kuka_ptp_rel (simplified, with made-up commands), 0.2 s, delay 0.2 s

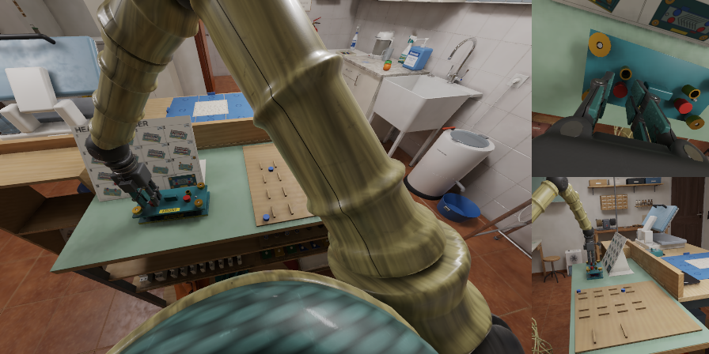R joints 137 -15 41 96 -25 -45 69, 629 235 89, -1 -1 -100, -19 -98 1, 31. Torso joints 607. Base. Head -19 46. Camera 127 -26 597, 66 -23 -71, -33 -94 0

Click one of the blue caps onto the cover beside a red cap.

PTP_REL {A1 1.86, A2 2.04, A3 0.21, A4 2.63, A5 -0.11, A6 0.03, A7 -1.31}
